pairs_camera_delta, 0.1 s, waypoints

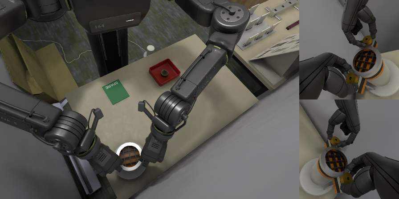R -117 186 514, -12 41 91, 80 58 -16, 19, tips 12 24 104, 21 55 105, 5 55 105, -8 34 50, -18 33 45. L -8 170 534, -10 40 91, 37 -84 41, 19, tips 14 -24 104, 20 -56 105, 5 -56 104, -8 -34 49, -17 -34 45. Base. Camera 722, 10 -42 -90

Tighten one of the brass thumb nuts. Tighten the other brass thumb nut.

R: position x=+1 y=+0 z=+0 rotation rx=-5.1 ry=+18.8 rz=+39.4 grip=-14 thumb thumb_x=+2 thumb_y=+16 thumb_z=-5 index index_x=-2 index_y=-10 index_z=-3 middle middle_x=+0 middle_y=-9 middle_z=-3 ring ring_x=+0 ring_y=+0 ring_z=-1 little little_x=+0 little_y=+1 little_z=-1 | L: position x=+1 y=+2 z=-1 rotation rx=-4.8 ry=+17.3 rz=+39.6 grip=-15 thumb thumb_x=+0 thumb_y=-14 thumb_z=-5 index index_x=-2 index_y=+10 index_z=-3 middle middle_x=+0 middle_y=+7 middle_z=-3 ring ring_x=+0 ring_y=-1 ring_z=-2 little little_x=+0 little_y=+0 little_z=-2 | base forward=+1 left=+0 turn_left=+0.0
